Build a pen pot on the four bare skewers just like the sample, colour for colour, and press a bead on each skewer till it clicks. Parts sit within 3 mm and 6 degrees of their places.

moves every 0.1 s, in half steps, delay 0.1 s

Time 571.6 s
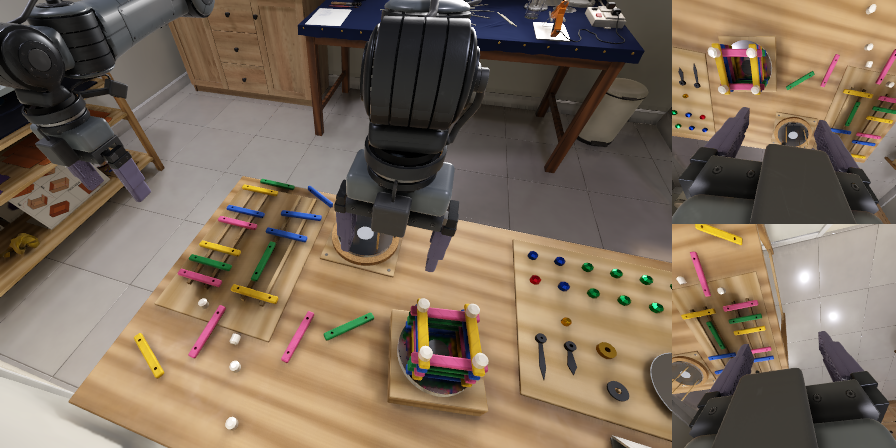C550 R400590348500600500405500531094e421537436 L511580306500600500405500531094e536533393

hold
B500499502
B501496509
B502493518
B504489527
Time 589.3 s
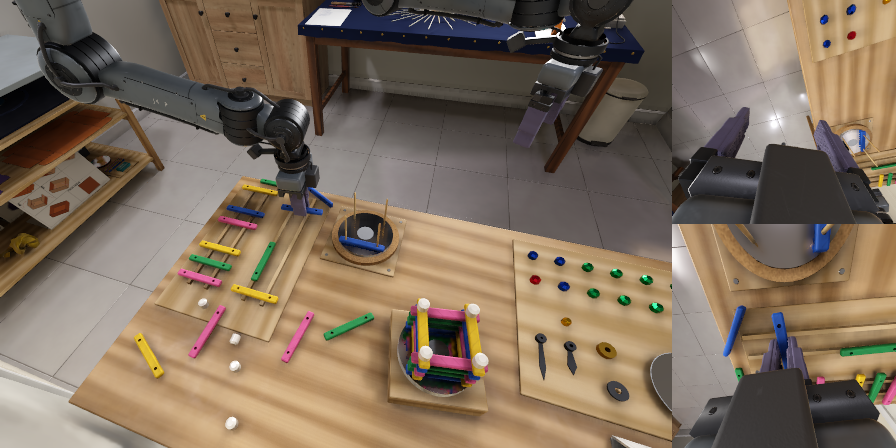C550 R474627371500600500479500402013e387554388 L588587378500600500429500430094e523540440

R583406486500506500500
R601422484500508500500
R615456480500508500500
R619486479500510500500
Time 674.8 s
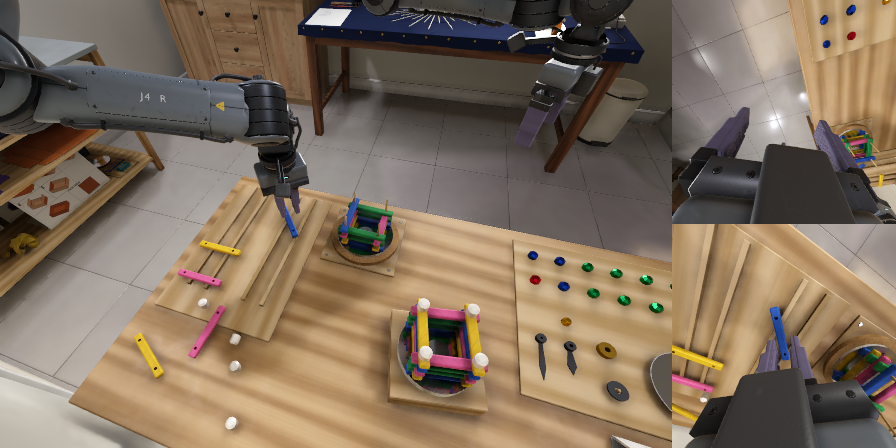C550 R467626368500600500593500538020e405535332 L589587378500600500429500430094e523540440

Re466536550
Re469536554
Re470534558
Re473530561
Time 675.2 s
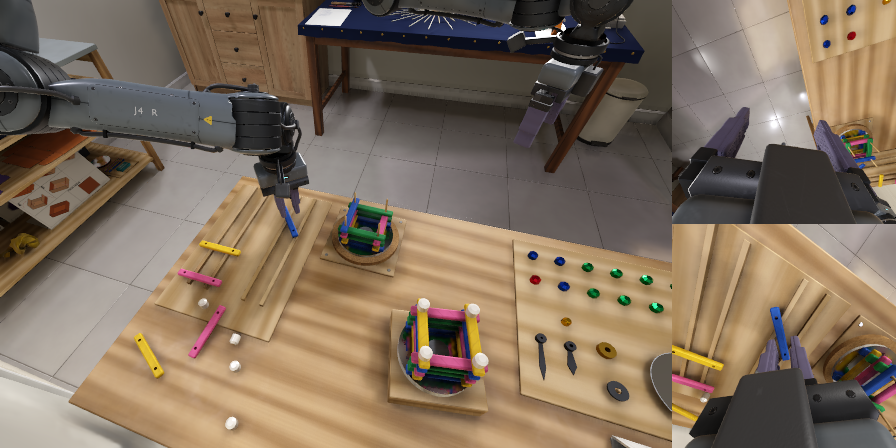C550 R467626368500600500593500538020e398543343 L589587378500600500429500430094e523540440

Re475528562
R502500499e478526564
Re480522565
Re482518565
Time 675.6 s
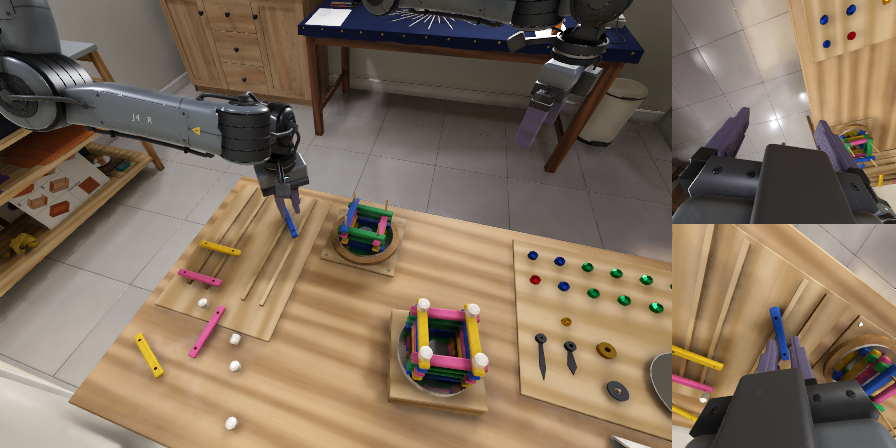C550 R467626368500600500593500538020e392549357 L589587378500600500429500430094e523540440

R500500500e483514554
Re489508530
hold
hold
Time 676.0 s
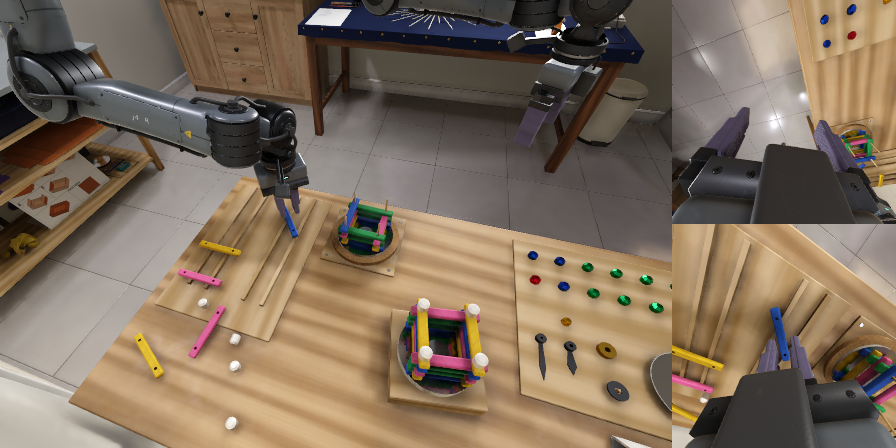C550 R467626368500600500593500537020e390552369 L589587378500600500429500430094e523540440

hold
hold
R495512497
R491526496
R491536496
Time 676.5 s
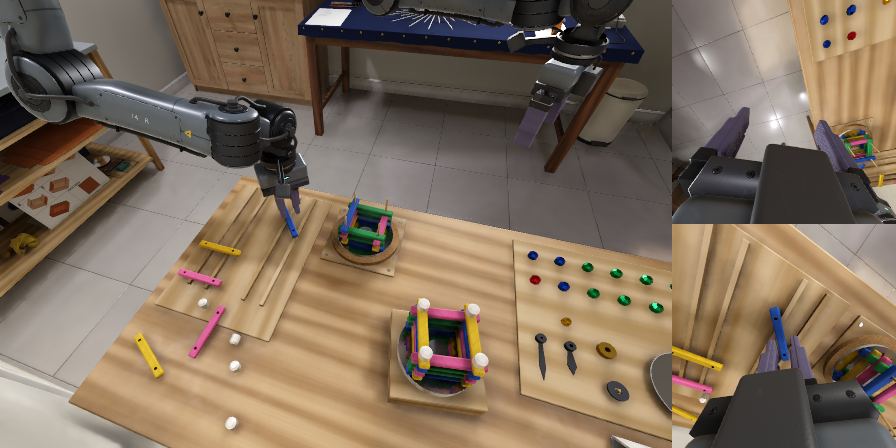C550 R467627368500600500593500537020e389552367 L589587378500600500429500430094e523540440

R498538501
R500524500
R500508500
R500500500
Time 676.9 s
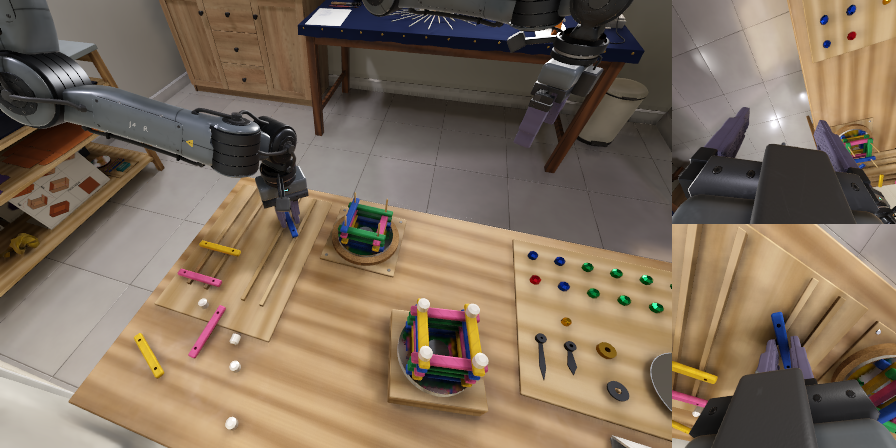C550 R466634367499600500593501538020e388550361 L589586378500600500429500430094e523540440

R500500500499500498490
R500500500
hold
hold
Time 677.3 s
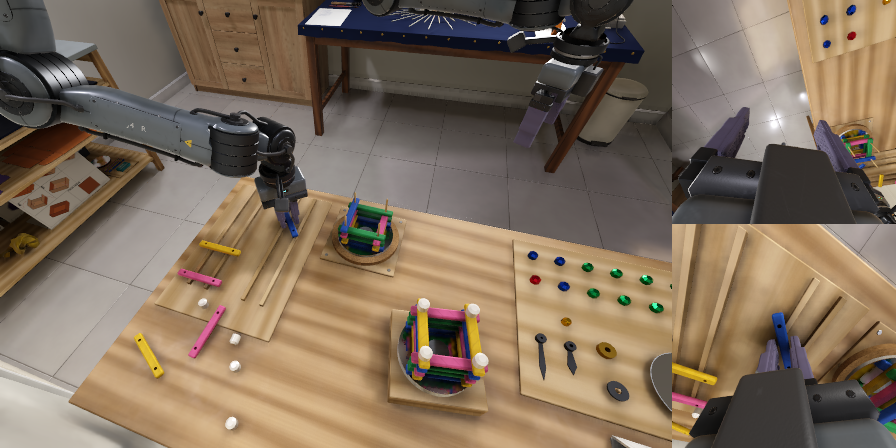C550 R466635367500600500593500538020e387550361 L589587378500600500429500430094e523540440

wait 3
R500500500500500500497
R500500500500500500497
R500500500500500500497
R500500500500500500497
R500500500500500500506
hold
hold
R506484500500522500500
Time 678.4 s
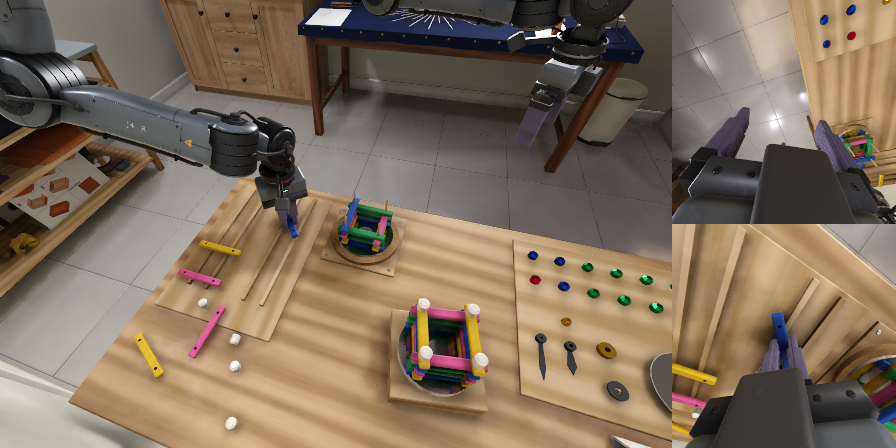C550 R466634367500600500593500538013e387550361 L589587378500600500429500430094e523540440

R513466501500546500500
R522454498502562501500
R533446491501572502500
R545442482498566501500
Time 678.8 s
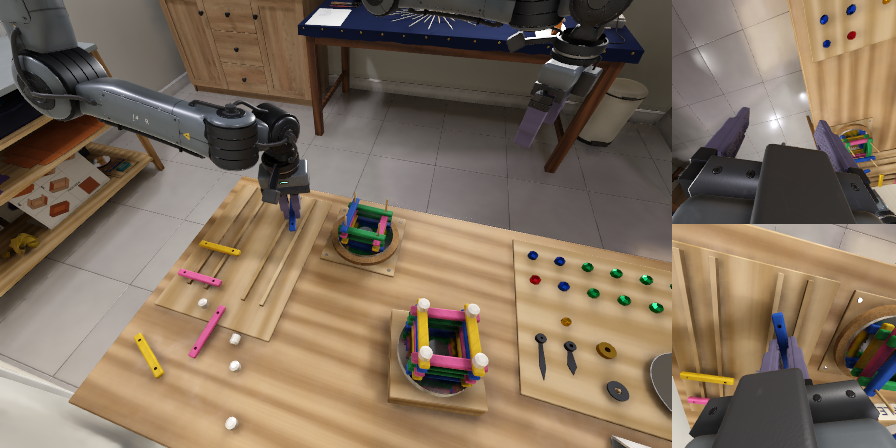C550 R470626366500600501600500501013e389553372 L588587378500600500429500430094e523540440

R555440473498554501500
R567446466501532502500
R579452463
R586460459
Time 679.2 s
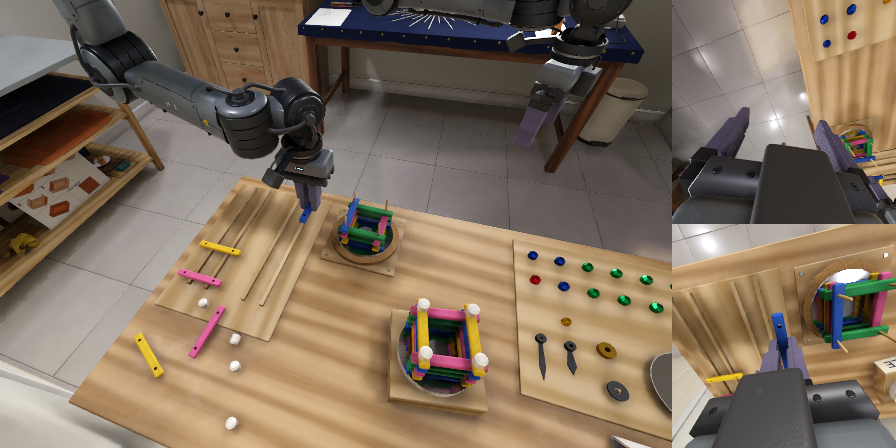C550 R483614360500600501595500468013e404555388 L588587378500600500429500430094e523540440

R588470458
R588482464
R586490473
R579498487
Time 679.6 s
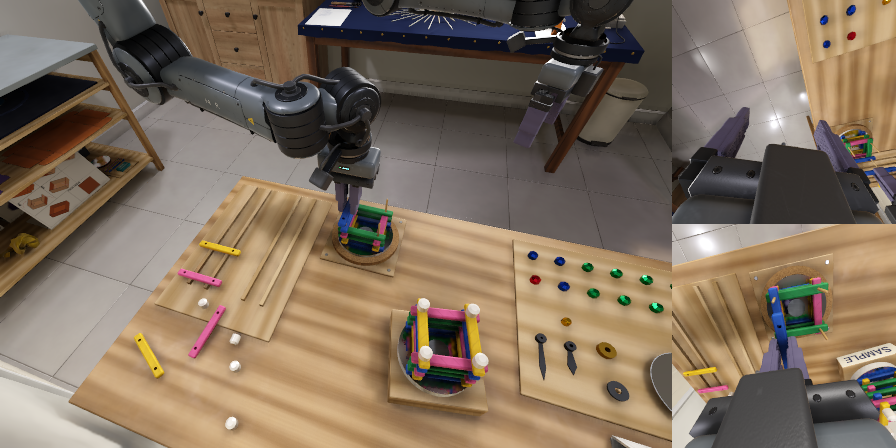C550 R502609352499600501595501468013e423551381 L589587378500600500429500430094e523540440

R568504501
R551508511
R533508516
R516506512
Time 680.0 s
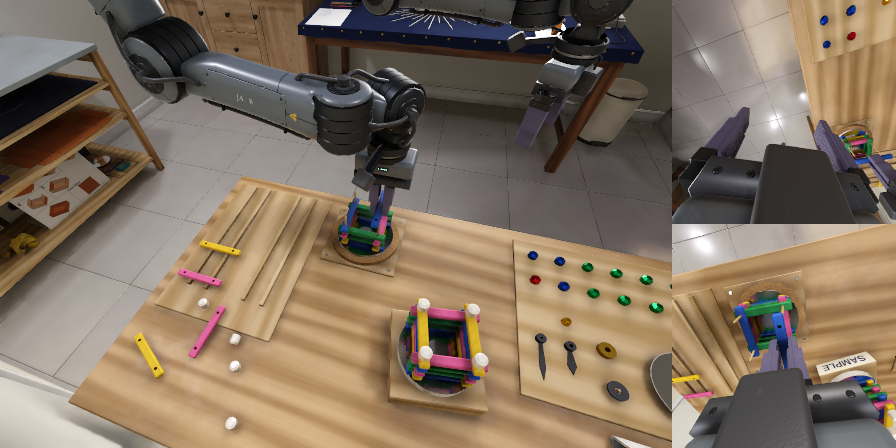C550 R516610353499600500595501468013e434546371 L589586378500600500429500430094e523540440

hold
R500500500
hold
hold
R501502502
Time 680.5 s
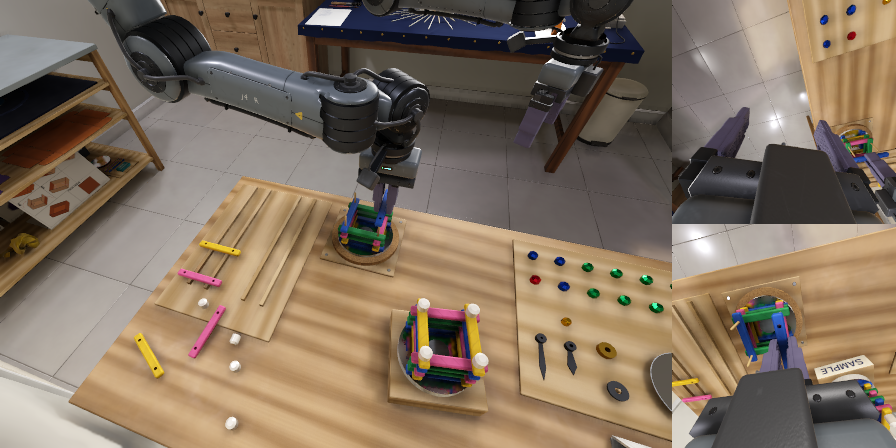C550 R517610354500600500595500468013e435545371 L589587378500600500429500430094e523540440

R501508502
R500514500
R499520498
R500526500
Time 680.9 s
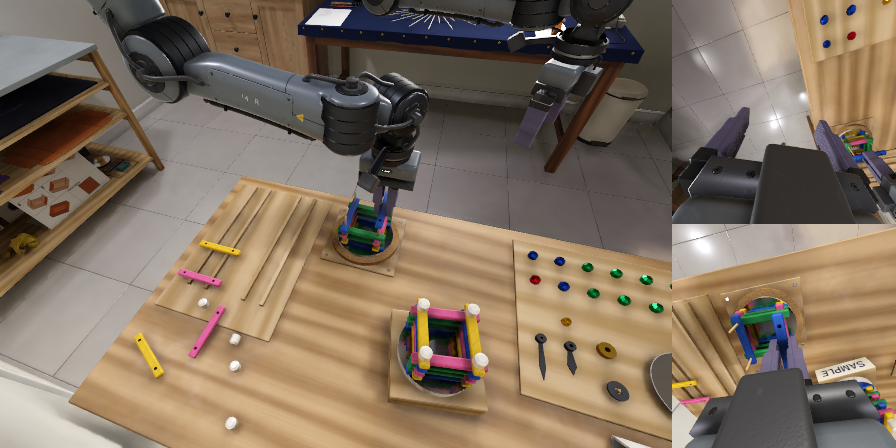C550 R517612354500600500595500468013e435545370 L589587378500600500429500430094e523540440

R500530500
R500532500
R500530500
R500518500
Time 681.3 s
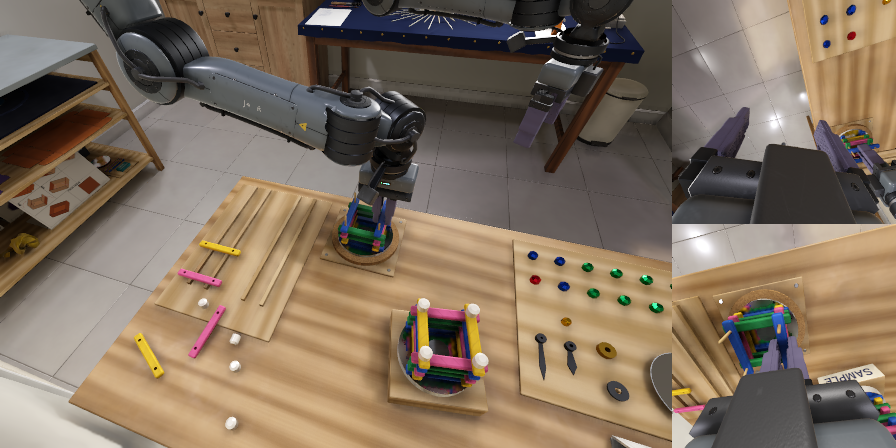C550 R517619354500600500595501468013e435544366 L589587378500600500429500430094e523540440

hold
hold
R499500498500500500510
hold
R500500500
